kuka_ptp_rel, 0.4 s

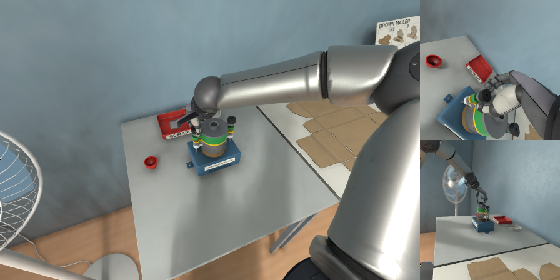R joints 148 38 29 112 -90 -41 65, 526 -150 174, -1 -1 -100, 100 0 -1, 33, tips 13 16 104, 20 62 105, 5 62 105, -8 34 55. Torso joints 629. Base. Head -22 48. Camera 124 -32 581, 62 -26 -74, -38 -92 0

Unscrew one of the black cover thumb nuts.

PTP_REL {A1 -4.41, A2 -17.02, A3 1.28, A4 -10.63, A5 14.88, A6 -21.74, A7 35.16}
GRIP(33.6)
